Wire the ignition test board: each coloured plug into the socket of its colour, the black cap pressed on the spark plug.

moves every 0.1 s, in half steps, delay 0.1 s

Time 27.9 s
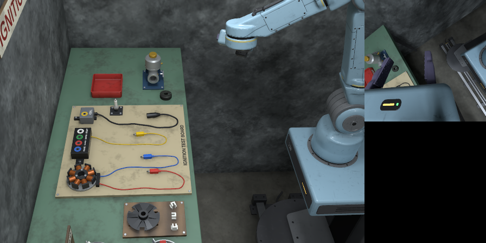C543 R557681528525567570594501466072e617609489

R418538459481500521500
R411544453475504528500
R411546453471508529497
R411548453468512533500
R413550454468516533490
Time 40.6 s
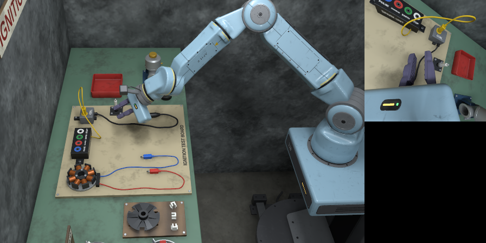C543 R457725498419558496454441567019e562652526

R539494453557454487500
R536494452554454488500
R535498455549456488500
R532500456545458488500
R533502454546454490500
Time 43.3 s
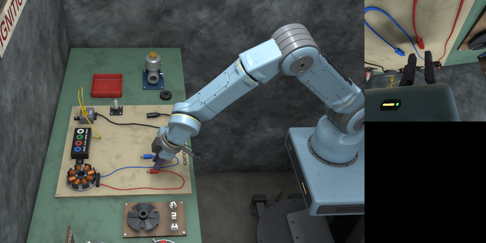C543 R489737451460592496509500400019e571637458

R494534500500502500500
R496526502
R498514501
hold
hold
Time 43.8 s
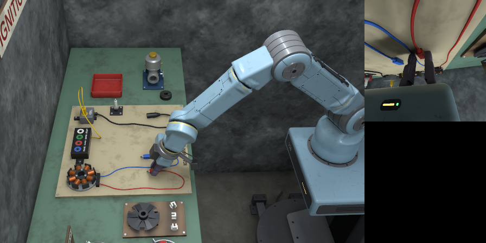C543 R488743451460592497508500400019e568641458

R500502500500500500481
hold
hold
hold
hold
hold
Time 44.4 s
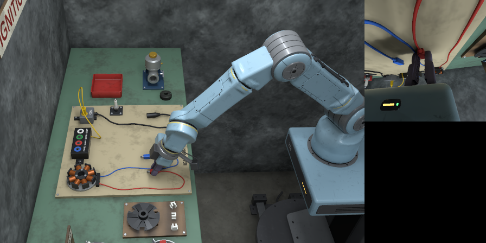C543 R488743451460591497508500400011e568641457

hold
hold
R499490498498502501500
R497478499496508502500
R492466506489522505500
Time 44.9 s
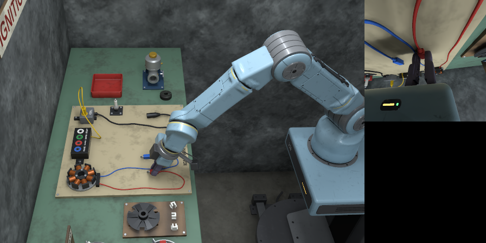C543 R488743451460591497507500400011e568641457

R484462509482536508500
R477460512474548511500
R471460514469558513500
R467466520464562513500
R465472521462562512500
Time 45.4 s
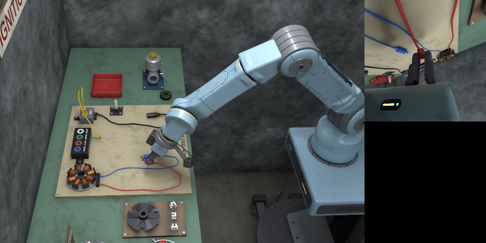C543 R483733453450587496471479407011e572637457

R463478524460560513500
R463482524456558514500
R463486524455556512500
R461486525453556513500
R460490523451554512500
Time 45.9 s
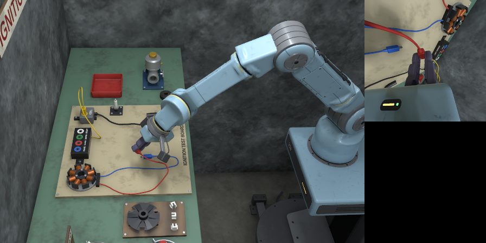C543 R473727460437578495433443452011e570637462

R459492526449554513500
R461494525451550512500
R462496523448548511500e472516583
R462496523448544511500e472524583
R459498522445546513500
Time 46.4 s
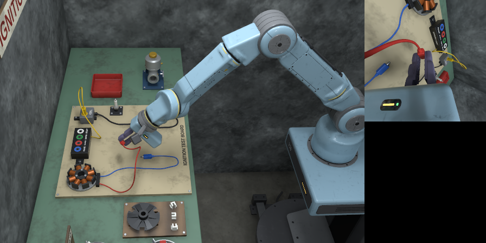C543 R462725467426567495433428518011e563640481

R458502524443544513500
R457504522440542512500
R457506522440540512500
R457510520438540513500
R456514519438536513500
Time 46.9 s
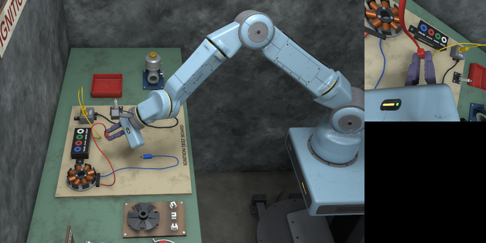C543 R451726473416554495462449577011e554652505

R454516515436534512500
R459516511446528510500
R470516506460520508500
R482512503474512506500
R492506501488506503500
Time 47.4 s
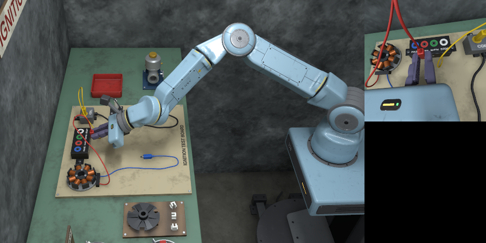C543 R440730476410542495491494599011e547672519

R497502497
R498502496498500501500
hold
hold
hold
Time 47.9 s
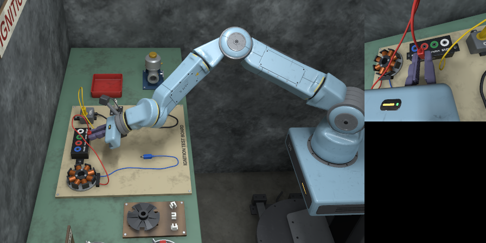C543 R439731477409540495494500600011e546676520

hold
hold
hold
hold
R494500500
R487502499
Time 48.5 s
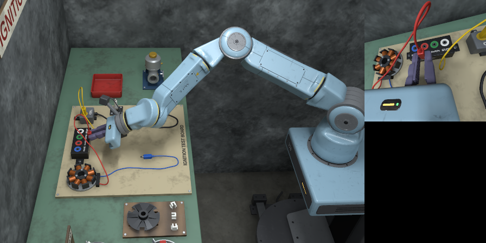C543 R439731476409540494494500600011e546676520

R475504497
R468502496
R466504497
R469508498
R480510500
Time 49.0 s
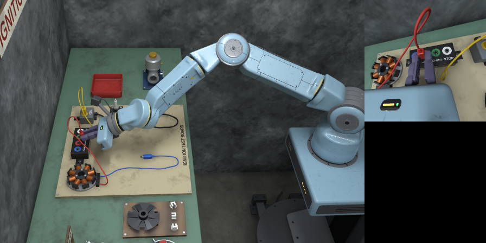C543 R432732476409541494494500600011e544679515

R493508499
R498508501
R500512500
R500516500
R500520500
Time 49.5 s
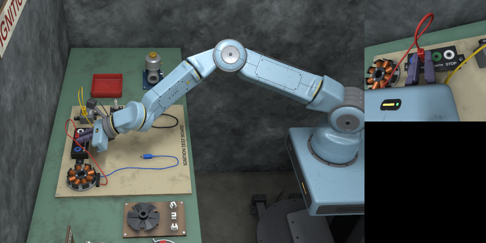C543 R429734476409540494494500600011e542682513

R500528500
R498532501
R498538501
R498546501
R497550499
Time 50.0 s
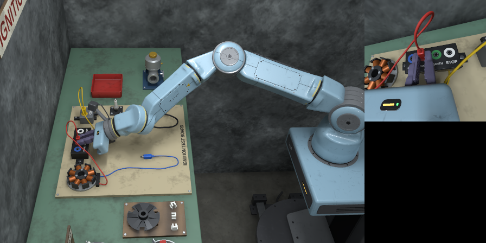C543 R429736476408538494494500600011e542685514

hold
hold
R500532500
R500516500
R500506500
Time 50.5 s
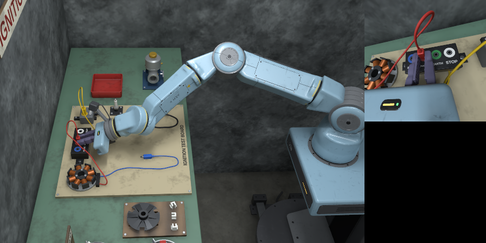C543 R429736476407537494494500600011e542686515

R502500499
R502498499
hold
hold
R502498499500500500510
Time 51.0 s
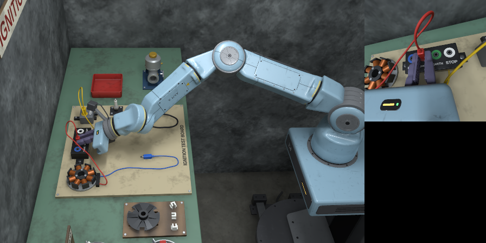C543 R429736476409540495494500600011e542684514

R502498499500500500508
hold
hold
hold
hold
R511496500
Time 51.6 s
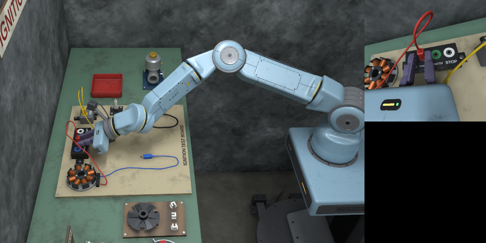C543 R429736476409540495494500600019e542683514

R527492502
R546484502
R558480504504498498500
R564474501524488496500
R566474498546476491500
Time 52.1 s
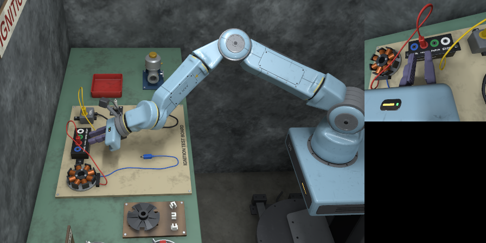C543 R440732476409541494492496600019e546677520

R559476497558470489500
R550480496564466488500
R543484493564462488500
R539486494562460487500
R536486493560458488500
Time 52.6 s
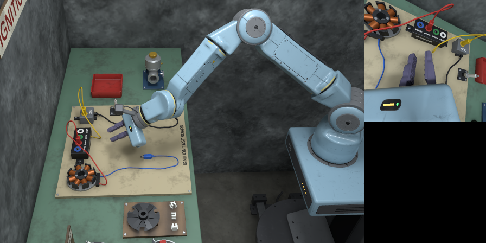C543 R455726475416554493460447575019e555653511

R533488490558458489500
R533494490558456489500
R532494489556454489500
R531498491554452490500
R532498489554450490500
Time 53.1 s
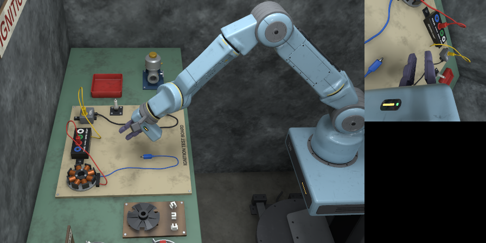C543 R464724473426567493433427516019e563639490

R532502489554448488500
R529502488551448487500
R528506488547446489500
R529508488546446490500
R530512489546444490500
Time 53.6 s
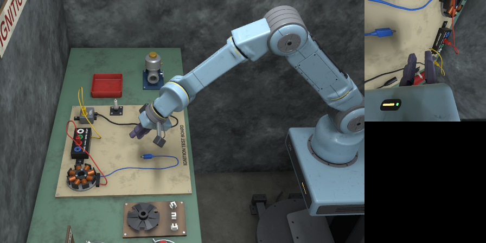C543 R473724470437578493436444448019e569635476

R529514488543442488500
R527518491541440489500
R526522489539438490500
R525528492537438489500
R523532493534440488500
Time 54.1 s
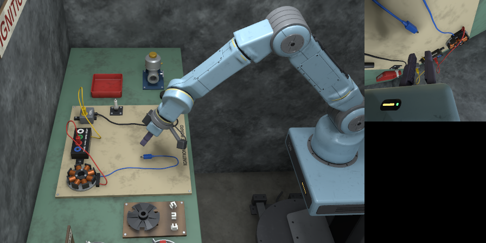C543 R480729467450586494476479405019e570634474

R515532494528450490500
R507526497519464494500
R504520498511478495500
R502510499504492498500
hold
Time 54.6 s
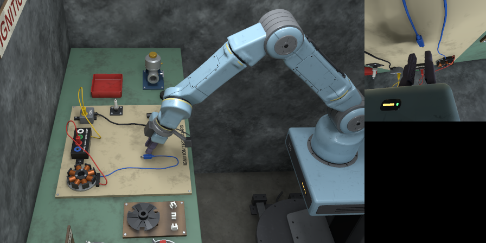C543 R483736466459591495511500401019e566637475

R502502499500498500500
hold
R500500500
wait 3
R498504501
R497510499
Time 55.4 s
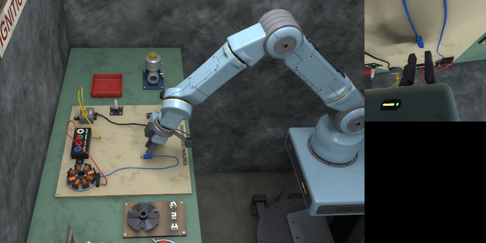C543 R483736466459591495512500401019e566637476

R496520500500502500500
R496526500
R496528500
R497526499
R500518500
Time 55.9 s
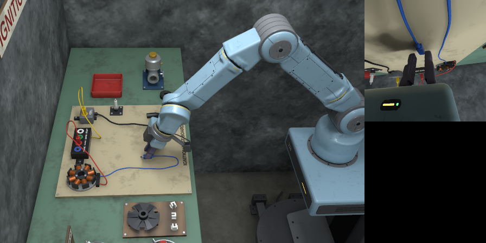C543 R482742465459591495511500401019e563640475

R500510500
hold
hold
R500502500500500500481
hold
hold
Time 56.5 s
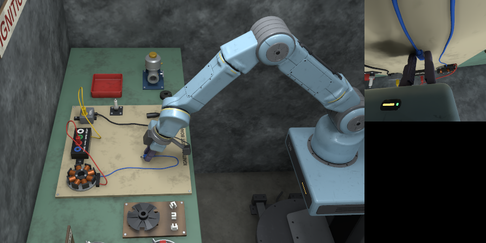C543 R482744465458591495511500401019e562642475

hold
hold
hold
hold
hold
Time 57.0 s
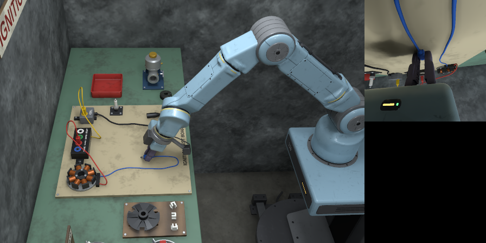C543 R482744466458591495511500401011e562642475

R499492498499502498500
R499482498497506499500
R496472502491518504500
R492466501483532507500
R486464502475546508500
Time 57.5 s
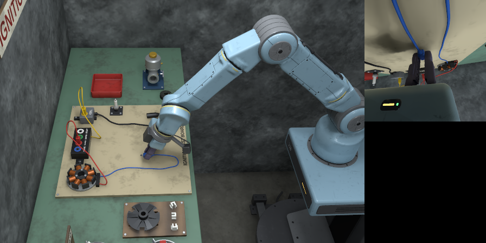C543 R482741465458590495504497400011e564640474

R482464503468558511500
R480470504463564511500
R479476502462562512500
R476482506459562511500
R476484506455562512500
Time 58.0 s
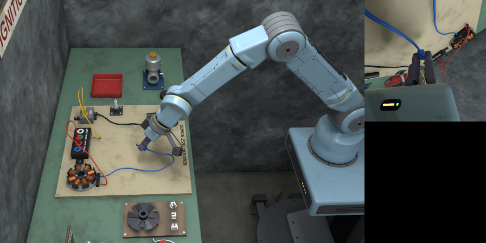C543 R477732466445584494456466417011e567637472

R476488504455558512500
R476490506453558511500
R474492506450556510500
R474492506448554511500
R474494506448552511500
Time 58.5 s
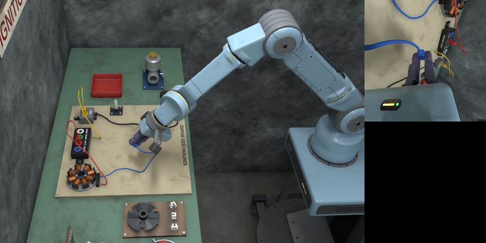C543 R470729468433574494429434475011e566637477

R473496507446552512500
R472498505445550513500
R472498505442548511500
R470500506440546512500
R467502505440544512500
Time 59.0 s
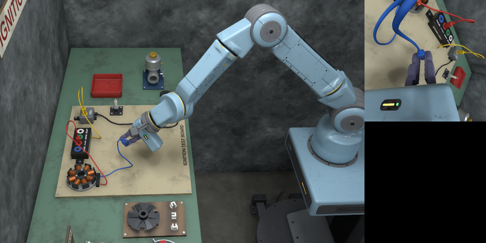C543 R463728469422562494442432545011e560643496

R467502503438542513500
R466504501437540511500
R462506503437536511500
R458506503438534513500
R447506503444530511500
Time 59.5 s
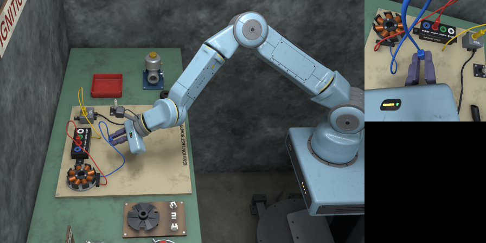C543 R454729470413549494476469592011e552658513

R441508499457520507500
R448506496478510505500
R459504496
R475500497500500500500
R487500499
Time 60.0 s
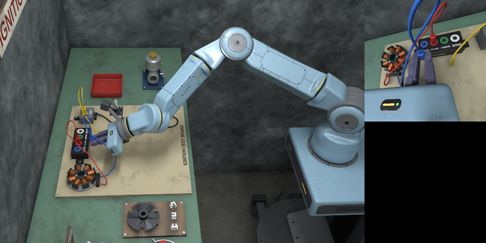C543 R440731470409541495494500600011e546673515

hold
R499500498
hold
hold
hold
R493500499
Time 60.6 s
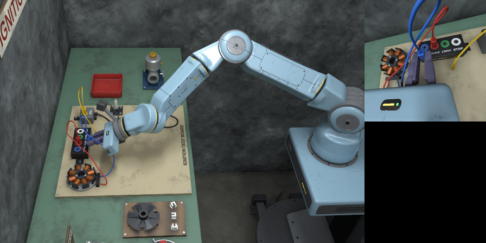C543 R438731470409542495494500600011e545674514

R487502499
R478504499
R470502500
R466506497
R471508497
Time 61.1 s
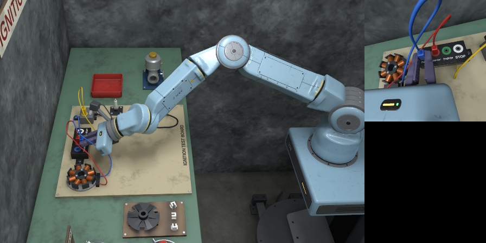C543 R432731470409542494494500600011e543676510

R482508499
R494506500
R498510501
R500514500
R500516500
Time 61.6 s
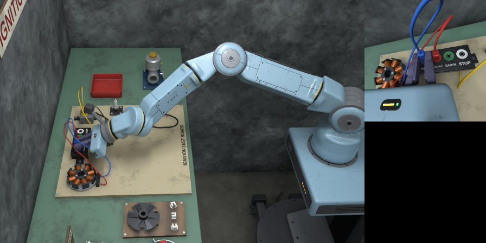C543 R429734469409542494494500600011e541680507

R500518500
R500528500
R498536501499500498500
R498544501
R498548501
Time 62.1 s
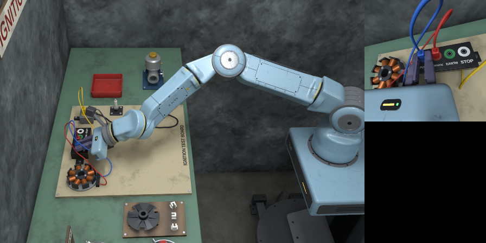C543 R429736469408539494494500600011e541683508

R498548501
hold
hold
R498530501
R500516500
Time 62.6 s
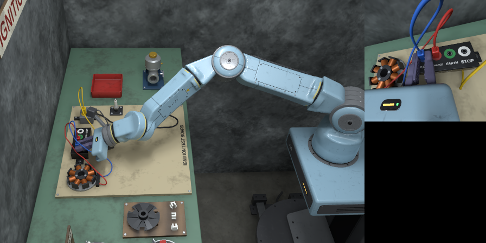C543 R429736469408538494494500600011e540685509

R500506500
R500498500
hold
hold
R500496500500500500510
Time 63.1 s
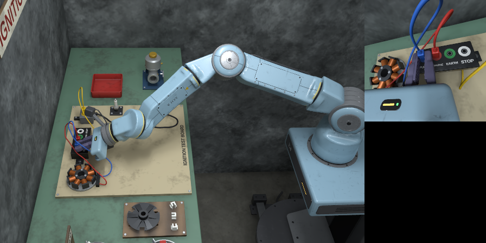C543 R429736469409541494494500600011e541682508

R500496500500500500508
R502498499
hold
hold
hold
R511498500
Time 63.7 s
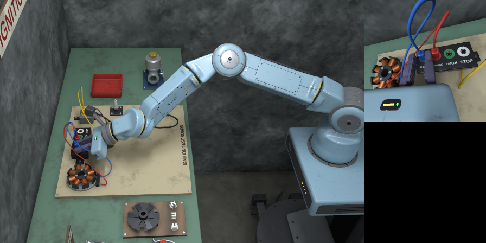C543 R429736469409541494494500600019e541682508

R527494502
R545484505
R560478507504498500500
R566476511524488496500
R565474514548474491500
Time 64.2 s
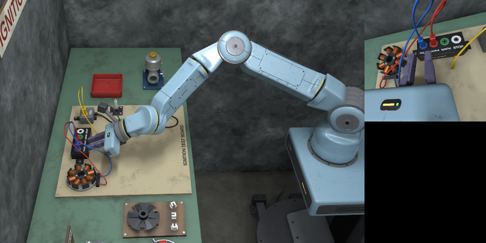C543 R440732471409542494492497600019e545675514

R558474519561466490500
R549478523563464489500
R541484526563462489500
R541484526563458491503
R538488528561456490500
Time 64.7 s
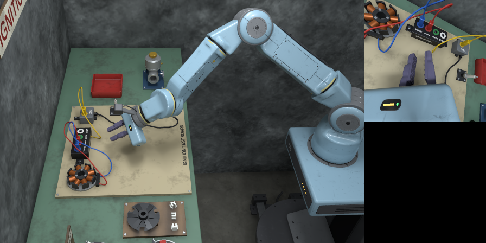C543 R455726476416554493459448575019e556652509

R534490529560454488504
R534492529559452490500
R533494532557452491500
R532498534554450490500
R532498534553450491500
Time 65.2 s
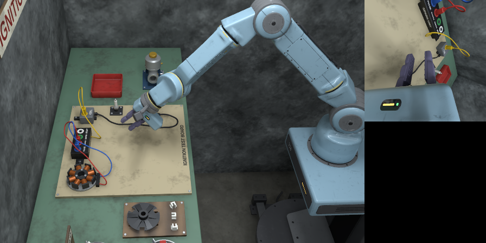C543 R464724485426567491432427512024e564639500

R531502537551448492500
R530502535551446492503
R530506540548444491500
R530508540546444491500
R529510542544442492500
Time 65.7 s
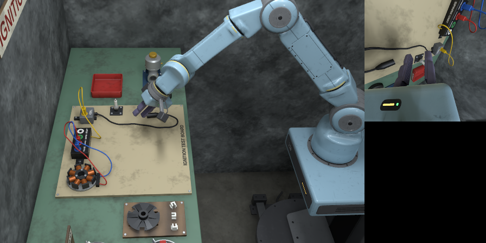C543 R473724495438578491439444444027e569635502

R530512540542440491500
R529516542542440491500
R526520541540438492500
R524526537537436491500
R522532536536438492500
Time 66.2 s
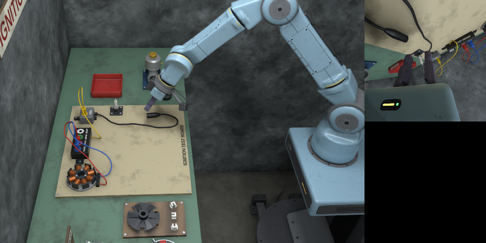C543 R481729506451587491482480404027e571635511

R517532525527450493500
R510528513519464494500
R503518507510478498500
R501510502504490500500
R500504500502496499500
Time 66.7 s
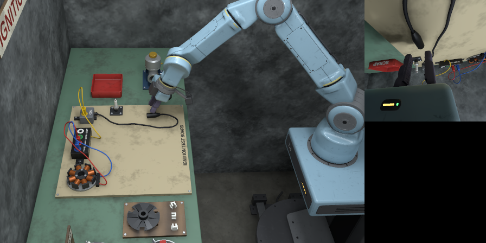C543 R484736512459591492518499402027e570639519

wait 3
R500500500
hold
hold
R500506500
R499512498
